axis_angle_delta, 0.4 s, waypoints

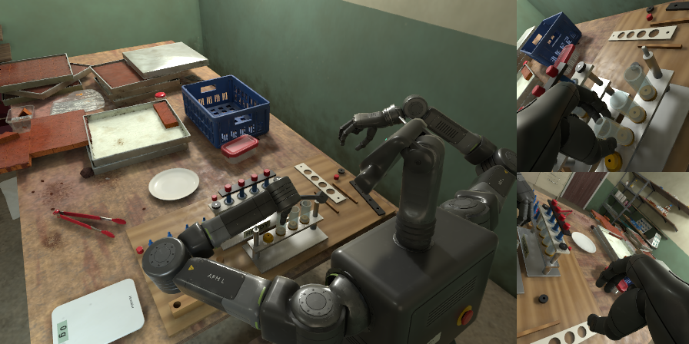R 501 -293 270, 23 25 -94, 63 70 34, 40, tips 14 20 124, 24 75 126, 6 75 125, -10 40 66, -21 39 59. L 436 28 155, 4 -1 -100, -84 54 -4, 27, tips 15 -26 124, 24 -68 125, 6 -68 125, -10 -41 61, -21 -40 55. Base. Camera -122 467 886, 66 -42 -62, -53 -85 1

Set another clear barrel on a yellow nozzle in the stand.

right position: 0.0 0.0 0.0; gripper: 4.0; thumb: 0.0 0.0 0.0; index: 0.0 -0.1 0.0; middle: 0.0 0.0 0.0; ring: 0.0 0.0 0.0; little: 0.0 0.0 0.0
left position: 0.0 0.0 0.0; rotation: 0.16 0.99 0.02 0.7; gripper: 1.0; thumb: 0.0 -0.7 -0.2; index: -0.1 0.3 -0.1; middle: 0.0 0.3 -0.2; ring: 0.0 0.0 0.0; little: 0.0 0.0 -0.2
base: 0.0 -0.1 0.0
